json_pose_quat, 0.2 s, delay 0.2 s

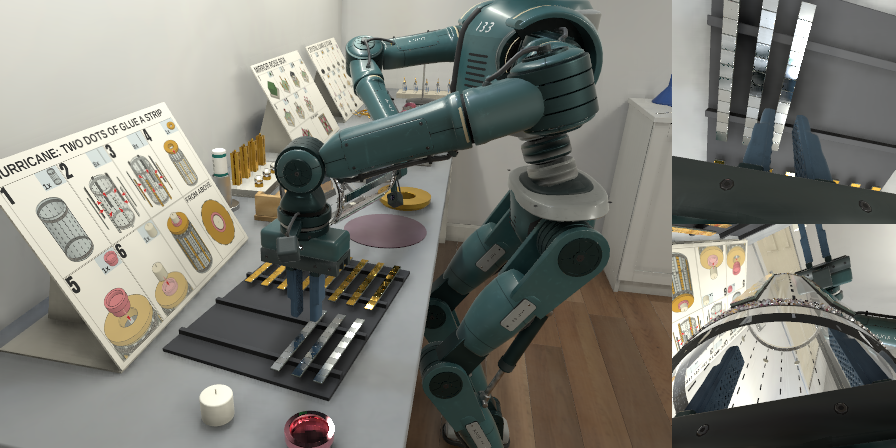R 369 266 157, 50 87 -1, -86 50 10, 82. L 414 521 49, 0 0 -100, 94 -34 0, 19. Base. Camera 332 1168 459, 6 -92 -40, -100 -6 0
{"right": {"position": [0.369, 0.266, 0.157], "rotation": [0.590, -0.325, 0.632, 0.383], "gripper": 0.082}, "left": {"position": [0.414, 0.521, 0.049], "rotation": [0.000, -0.818, -0.576, -0.001], "gripper": 0.019}, "base": [0.000, 0.000, 0.000]}

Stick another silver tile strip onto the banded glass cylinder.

{"right": {"position": [0.369, 0.266, 0.159], "rotation": [0.594, -0.322, 0.628, 0.386], "gripper": 0.110}, "left": {"position": [0.412, 0.521, 0.027], "rotation": [0.001, -0.816, -0.578, 0.000]}, "base": [0.000, 0.000, 0.001]}
